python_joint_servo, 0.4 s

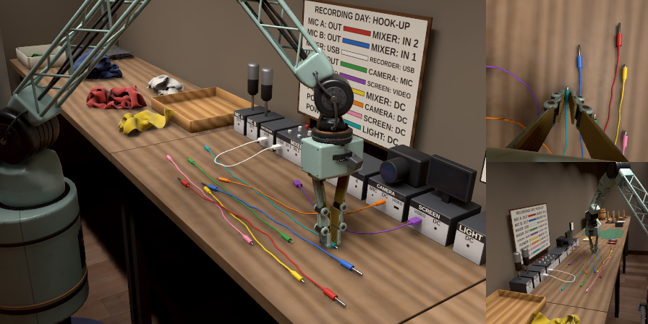R joints 33 39 101 -8 37 57, 689 -456 25, 1 -10 -99, -99 -10 0, 14. Torso joints 21. Base. Camera 106 -1404 686, 33 86 -40, 94 -35 1
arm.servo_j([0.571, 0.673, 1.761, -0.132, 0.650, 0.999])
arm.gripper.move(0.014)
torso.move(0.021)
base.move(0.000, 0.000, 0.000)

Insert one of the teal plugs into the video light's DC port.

arm.servo_j([0.572, 0.663, 1.760, -0.129, 0.660, 0.978])
arm.gripper.move(0.005)
